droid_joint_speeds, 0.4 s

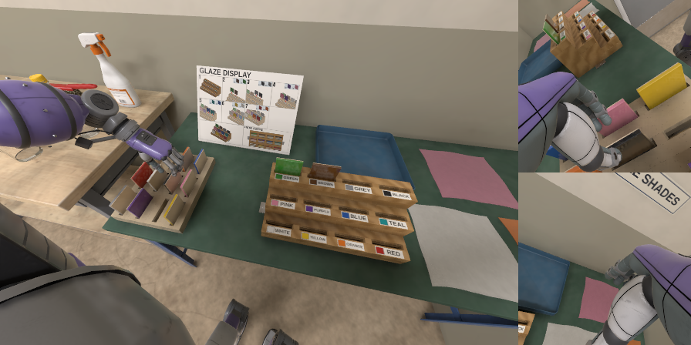R joints 132 52 -57 88 -102 108 -149, 502 -288 542, 0 0 -100, 100 0 0, 96, tips 15 -12 123, 21 106 124, 4 106 125, -13 107 122. L joints 99 99 -102 94 132 -63 -97, 305 454 112, 0 0 -100, -30 95 0, 32, tips 16 -23 125, 21 -71 126, 4 -70 125, -13 -71 122. Torso joints 463. Base. Head 28 52. Camera 138 35 543, 54 29 -79, 47 -88 0

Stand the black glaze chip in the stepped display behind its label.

[0.00, 0.00, 0.00, 0.00, 0.00, 0.00, 0.00, 0.00, 0.000, 0.000, 0.000, 0.000, 0.000, 0.000, 0.000, 0.000, 0.000, 0.000, 0.000, 0.000, -0.11, -0.12, -0.16, -0.13, 0.14, 0.18, -0.22, 0.67, 0.000, 0.000, 0.000, 0.000, 0.000, 0.000, 0.000, 0.000, 0.000, 0.000, 0.000, 0.000, 0.000, 0.000, 0.000, 0.000, 0.00, 0.00]
